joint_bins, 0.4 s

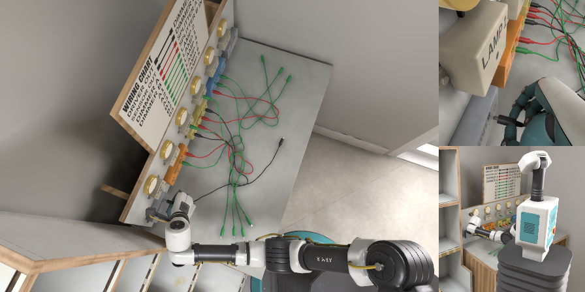R joints 33 2 61 -34 -85 128, 574 -364 847, 48 -7 -88, -45 -88 -17, 1, tips 18 35 106, 19 57 108, 6 45 63, -10 43 56, -22 42 51. Torso joints 384. Base. Camera 339 -236 1985, 5 -29 -96, -100 1 -6

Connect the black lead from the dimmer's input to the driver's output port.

134 129 118 129 132 128 0 129 137 121 130 119 120 128 128 128 128 128 128 128 128 128 128 128 128 128
